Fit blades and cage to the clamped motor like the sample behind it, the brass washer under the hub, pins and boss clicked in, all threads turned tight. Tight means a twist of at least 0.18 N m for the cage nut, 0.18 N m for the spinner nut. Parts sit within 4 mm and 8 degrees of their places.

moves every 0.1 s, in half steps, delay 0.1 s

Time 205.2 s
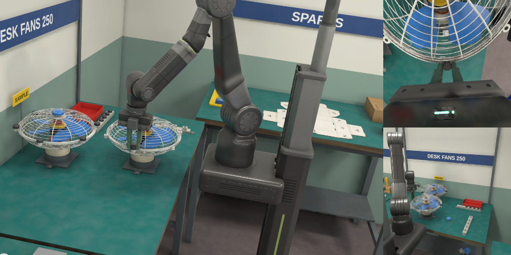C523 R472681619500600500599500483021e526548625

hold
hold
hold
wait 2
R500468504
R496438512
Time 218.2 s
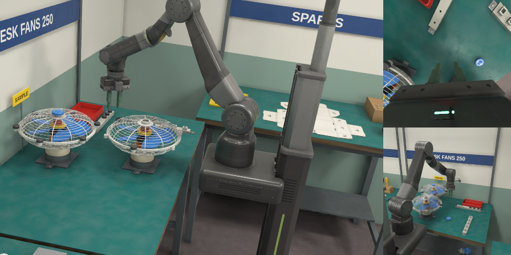C523 R440680706500600500588500547030e501563665

R470534588500536500500
R471534590500536500500
R471532590502536501500
R472532589502536501500
R470532588502536501500
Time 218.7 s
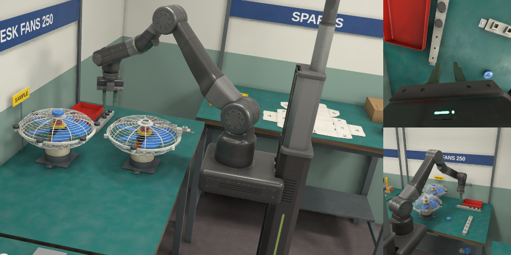C523 R432689730501600500599499515030e491579680

R471532586502536501500
R475528573501530503500
R482520554501522503500
R492508530502512501500
hold
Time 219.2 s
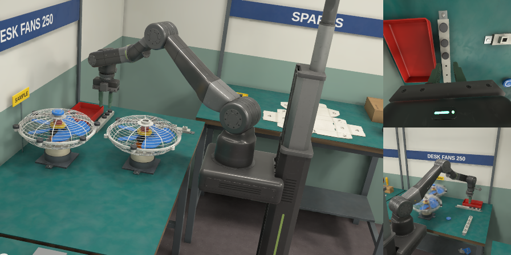C523 R425697751500600500599500485030e484597693

hold
R502498496500500500500
hold
hold
hold
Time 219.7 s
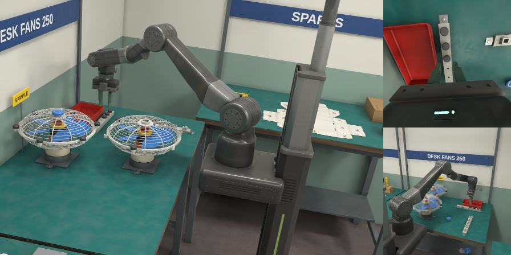C523 R424698753500600500599500484030e484598694

hold
hold
R500498496
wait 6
R503516499
R503536499
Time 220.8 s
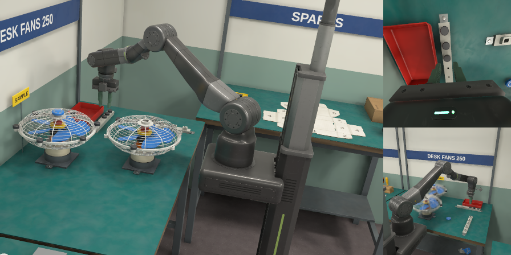C523 R424698752500600501599500484030e484598694

R503548499499500502500
R501546498
R501536498
R502526496
hold
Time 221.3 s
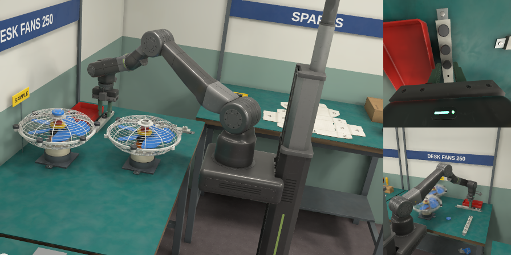C523 R424710752500600500599500484030e482604696

R503502499
hold
R501498498500500500470
hold
hold
hold
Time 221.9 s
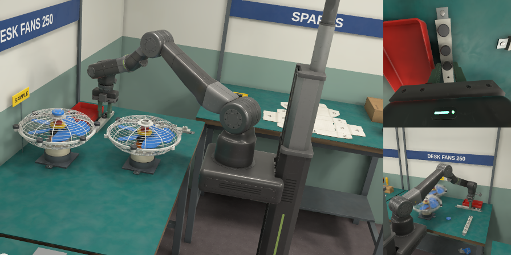C523 R424711752500600500599500484030e481605696

hold
hold
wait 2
R504474497
R504448496500498500500
R513422482500494500500
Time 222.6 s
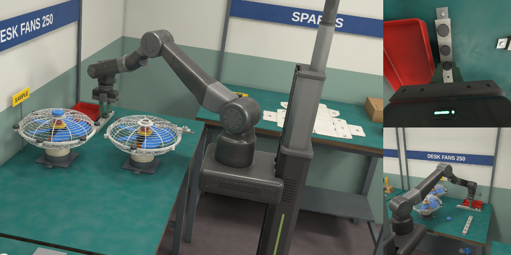C523 R424709752500600500599500484021e482603696

R524412465500490500500
R536412446500486500500
R545422433500484500500
R549432424501482498500
R553440419501480498500
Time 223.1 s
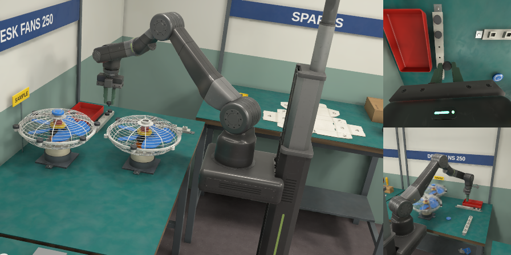C523 R431688742499600500600501494021e491583687

R557446417498480499500
R558450415498480499500
R558454415500480500500
R559458413500480500500
R560462411498478499500
